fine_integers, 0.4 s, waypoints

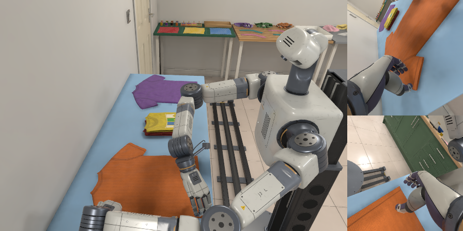R 369 205 53, 0 1 -100, -57 82 1, 69, tips 15 4 125, 21 88 125, 4 89 125, -12 88 122, -27 89 109. L 665 310 37, 21 -4 -98, 14 99 -1, 40, tips 15 -19 124, 21 -74 125, 4 -75 125, -12 -75 122, -27 -77 109. Base. Camera 426 797 816, 5 -83 -55, -100 -6 1
36891,20523,5318,9389,-29978,-134,6929,1530,439,12463,2088,8817,12535,416,8919,12524,-1231,8771,12158,-2725,8944,10870,66459,30979,3711,1980,29252,-339,4012,1494,-1939,12407,2062,-7436,12550,410,-7465,12501,-1210,-7492,12155,-2728,-7737,10949,0,0,0

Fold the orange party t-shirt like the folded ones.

36904,20323,3918,9371,-29965,3,5585,1531,1073,12457,2085,8020,12529,419,8099,12525,-1230,8067,12158,-2736,8260,10919,66459,30979,2911,1964,29240,-448,4024,1503,-1849,12428,2067,-7397,12454,337,-7449,12539,-1213,-7473,12152,-2723,-7720,10950,2,-70,-4
